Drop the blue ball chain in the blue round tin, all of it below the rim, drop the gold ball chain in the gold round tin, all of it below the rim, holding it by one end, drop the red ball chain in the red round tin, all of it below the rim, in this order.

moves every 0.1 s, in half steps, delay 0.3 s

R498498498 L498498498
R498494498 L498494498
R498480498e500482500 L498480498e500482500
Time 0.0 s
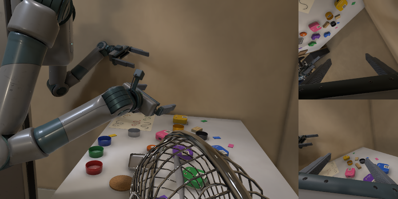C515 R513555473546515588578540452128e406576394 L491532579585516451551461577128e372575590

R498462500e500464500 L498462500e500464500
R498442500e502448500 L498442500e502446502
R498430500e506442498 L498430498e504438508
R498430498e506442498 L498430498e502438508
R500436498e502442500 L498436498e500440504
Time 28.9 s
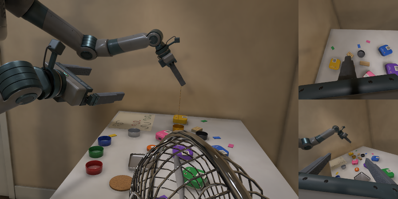C515 R471535427546515588578540452128e364556347 L546557549557581508514500401000e424517557

L498498500
hold
hold
hold
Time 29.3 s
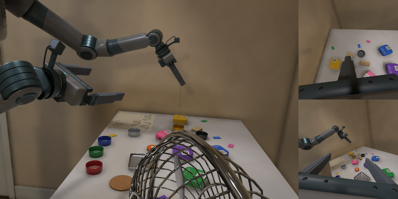C515 R471535427546515588578540452128e364556347 L545557550557581508514500401000e424517557

hold
hold
hold
L498500500
L498508500
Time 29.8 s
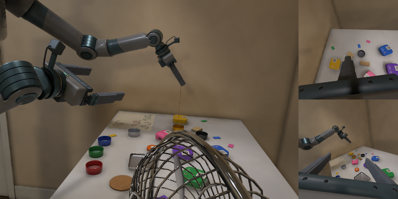C515 R471535427546515588578540452128e364556347 L545557550557581508514500401000e424517557

L496520498
L496540498
L494558498
L494574498
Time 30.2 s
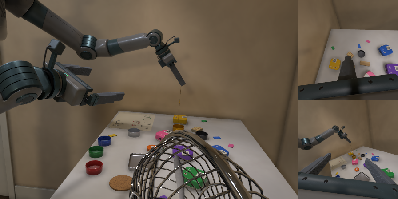C515 R471535427546515588578540452128e364556347 L545557550557581508514500401000e424517557

L494584500
L496590500
L494594500
L496594498
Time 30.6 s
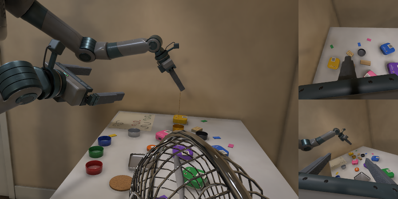C515 R471535427546515588578540452128e364556347 L545565549557582508514500401000e423520556

L494594498
L494596498e501518472
L494594500
L494596498
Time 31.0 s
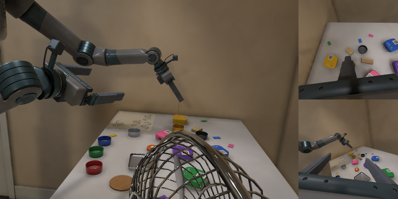C515 R471535427546515588578540452128e364556347 L545579549557582508514500401000e421525552

L494594500
L494594500
L496588498
L494572498
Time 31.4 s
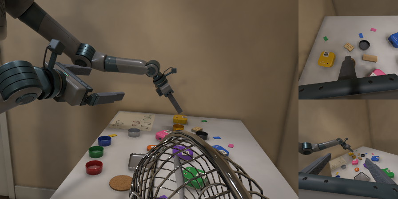C515 R471535427546515588578540452128e364556347 L544595549557582508514500401000e421528548

L496552498500500498513
L496528500
L496512500
hold
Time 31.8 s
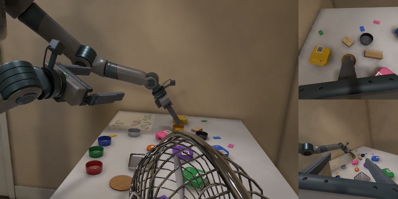C515 R471535427546515588578540452128e364556347 L544609549557582508514500401000e424529541

hold
hold
L496488500
L494474500
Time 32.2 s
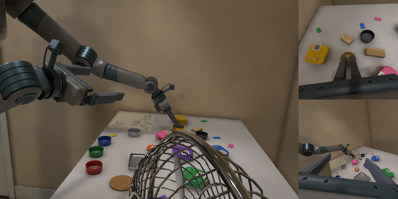C515 R471535427546515588578540452128e364556347 L544613549558581508514500401013e424530540

L488448502500498500500
L476426505500496502500
L449420522500486502500
L418430543498476504503
L392454564496466504500e409528572
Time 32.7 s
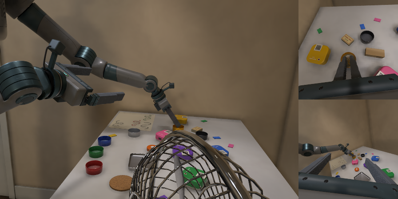C515 R471535427546515588578540452128e364556347 L543610549558581508514500401013e423530542

L377478577496462506500
L371494583496458506500
L369504583496456506500
L367508583496456506500
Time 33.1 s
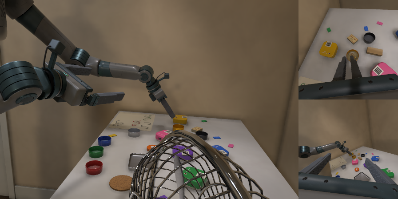C515 R471535427546515588578540452128e364556347 L534599554555582514524500403016e412534551

L369512581496456506504
L377514577498458506500
L390516566498462506500
L416514549498472506500
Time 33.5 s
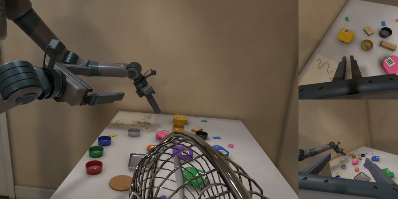C515 R471535427546515588578540452128e364556347 L514599567549584523545499411016e396538559

L441510534498480504500
L467506519
hold
hold
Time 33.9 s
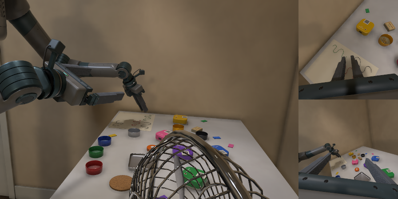C515 R471535427546515588578540452128e364556347 L496601578541586531562499422020e384541563

hold
hold
L498508500
L498518500e504500498
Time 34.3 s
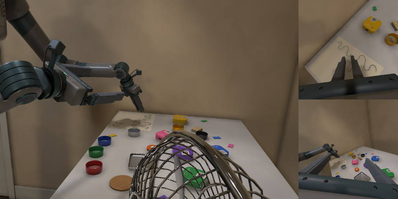C515 R471535427546515588578540452128e364556347 L492602580538586533566499425020e382541564

L500540500e508504492
L502556502502500500500
L502564504
L502562502
L500548500
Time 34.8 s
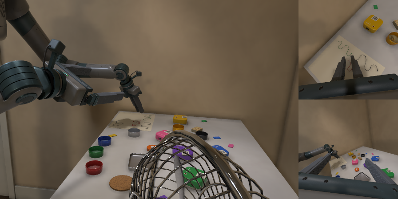C515 R471535427546515588578540452128e364556347 L492605580538586533566500425020e382541564

L498536500
L498520500500500500500
hold
hold
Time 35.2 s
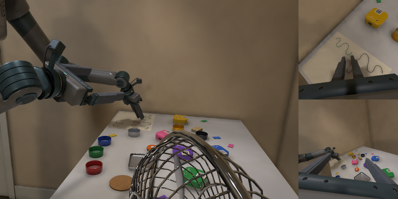C515 R471535427546515588578540452128e364556347 L493615581538586533566500425020e383543560

hold
hold
L498506500500500502480
hold
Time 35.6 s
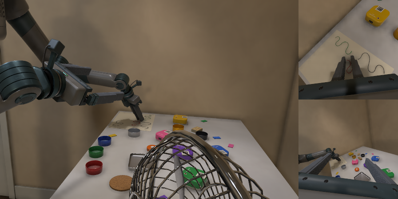C515 R471535427546515588578540452128e364556347 L493617581538586533566500425020e384544560

hold
hold
L498504502
L498500502
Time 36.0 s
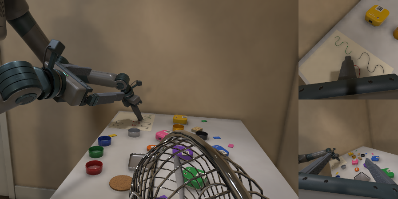C515 R471535427546515588578540452128e364556347 L493617581538586533566501425000e384544560

L498492502
L498482502
L498458500
L498428496
L496400492
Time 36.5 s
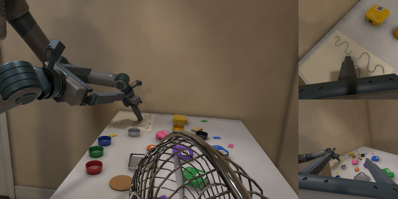C515 R471535427546515588578540452128e364556347 L493617581537587533566501425000e384543560

L494378488e495474536
L491368484
L491364482
L491372482
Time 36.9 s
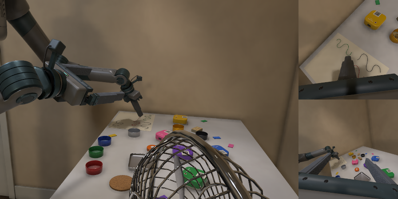C515 R471535427546515588578540452128e364556347 L493608580537587533566501425000e383542562

L493384482500500500500
L493396484
L493402486
L493400486
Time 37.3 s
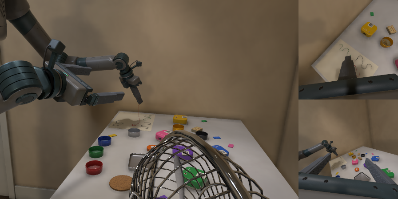C515 R471535427546515588578540452128e364556347 L492588578538586533566500425000e382538568

L491396484e523472519
L493404486e525472519
L494422488
L496448492
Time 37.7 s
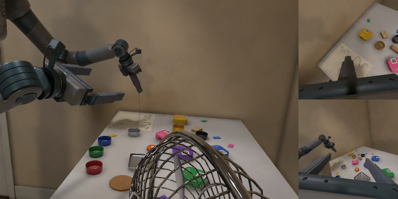C515 R471535427546515588578540452128e364556347 L491572576538586533566500425000e385535570

L496470496500500500500
hold
hold
hold
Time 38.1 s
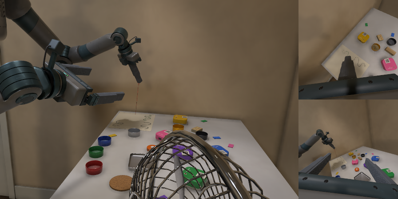C515 R471535427546515588578540452128e364556347 L490560574538586533566500425000e388531573

hold
hold
hold
L500498498
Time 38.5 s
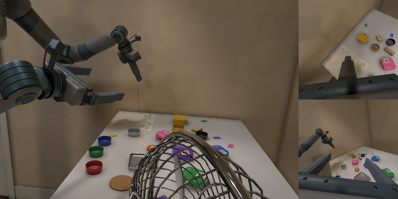C515 R471535427546515588578540452128e364556347 L490558574538586533566500425000e388530573

hold
hold
hold
hold
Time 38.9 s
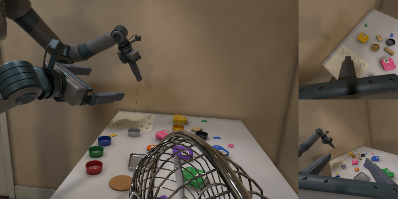C515 R471535427546515588578540452128e364556347 L490558574538586533566500425000e388530573

hold
L498498492
L499498486500502500500
L499498472500506500500
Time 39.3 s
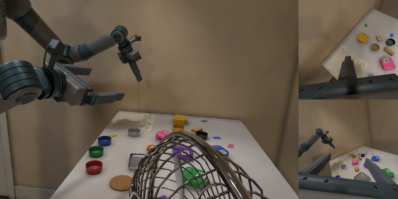C515 R471535427546515588578540452128e364556347 L490558574538586533566500425000e388530573

L498498458500510500500
L498498436500514500500
L497500414500518500500
L496500392500522500500
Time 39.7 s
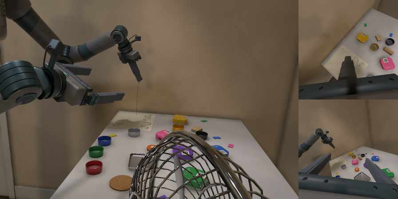C515 R471535427546515588578540452128e364556347 L490558572538586533565500424000e389531573

L493500374500528502500
L491500360500532502500
L486500350500534502500e525520461
L482500345500534502500
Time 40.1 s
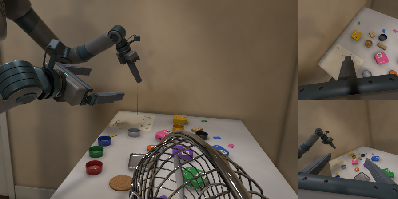C515 R471535427546515588578540452128e364556347 L490558561541586530558500419000e390533570

L478500343500536502500
L474500343500536502500
L470500343498536502500
L466502343498536502500
